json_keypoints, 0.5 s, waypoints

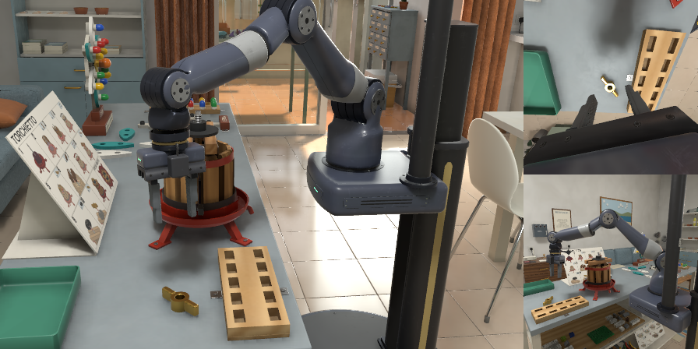R 519 430 162, -3 8 -100, -93 -36 0, 54. Base. Camera 493 1378 587, -13 -93 -35, -99 13 2
{"arm": {"points": [522.8, 420.0, 281.8, 553.2, 443.1, 162.1, 484.1, 416.1, 162.3]}, "base": [0.0, 0.0, 0.000]}

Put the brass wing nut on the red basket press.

{"arm": {"points": [509.0, 481.3, 195.3, 537.7, 504.8, 75.2, 480.3, 457.7, 75.3]}, "base": [0.0, -0.1, 0.000]}
